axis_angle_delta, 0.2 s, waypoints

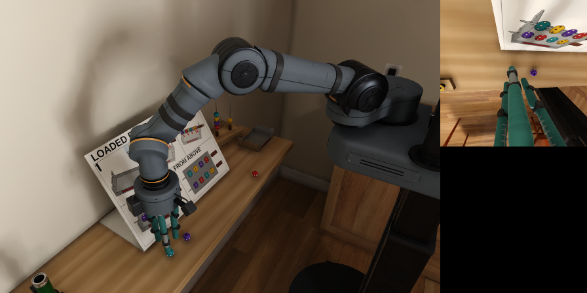R 434 486 63, 0 -1 -100, 68 -73 0, 36. Base. Camera 17 854 724, 45 -68 -57, -84 -54 -2

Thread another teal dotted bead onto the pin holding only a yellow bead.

position: 0.0 0.0 -0.3
